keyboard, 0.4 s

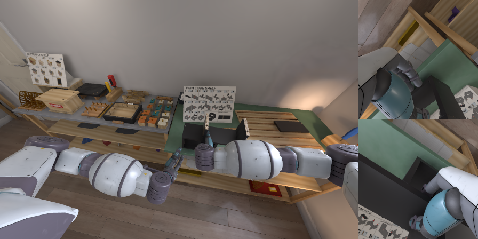R 167 582 450, 19 2 98, -1 100 -2, 9, tips 24 46 152, 32 74 155, 6 75 155. L 0 625 347, 44 1 90, 0 -100 1, 50, tips 21 -22 153, 30 -93 155, 6 -93 155. Base. Camera 755, 0 71 71, 100 0 0

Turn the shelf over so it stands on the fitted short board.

R> a3 f3 w1 k2 x9
